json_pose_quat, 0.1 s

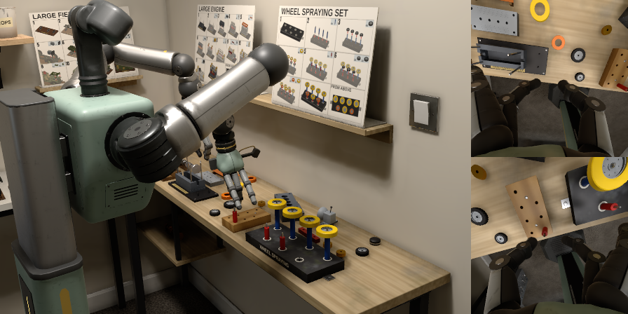R 448 27 115, 12 -5 -99, -27 -96 2, 39, tips 0 -30 145, 23 102 129, 0 28 146, -23 103 129. L 500 295 172, 13 1 -99, 0 -100 -1, 28, tips 0 23 145, 23 -102 130, 0 -22 147, -23 -102 129. Base. Camera -371 -1229 718, 52 80 -31, 83 -56 -5
{"right": {"position": [0.448, 0.027, 0.115], "rotation": [0.019, 0.989, -0.134, 0.062], "gripper": 0.039, "thumb": [0.000, -0.030, 0.145], "index": [0.023, 0.102, 0.129], "middle": [0.000, 0.028, 0.146], "ring": [-0.023, 0.103, 0.129]}, "left": {"position": [0.500, 0.295, 0.172], "rotation": [0.004, -0.998, 0.001, -0.064], "gripper": 0.028, "thumb": [0.000, 0.023, 0.145], "index": [0.023, -0.102, 0.130], "middle": [0.000, -0.022, 0.147], "ring": [-0.023, -0.102, 0.129]}, "base": [0.000, 0.000, 0.000]}

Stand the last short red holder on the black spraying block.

{"right": {"position": [0.448, 0.038, 0.102], "rotation": [0.019, 0.989, -0.132, 0.064], "thumb": [0.000, -0.029, 0.145], "middle": [0.000, 0.027, 0.146]}, "left": {"position": [0.499, 0.295, 0.172], "index": [0.023, -0.103, 0.129], "ring": [-0.023, -0.103, 0.129]}}
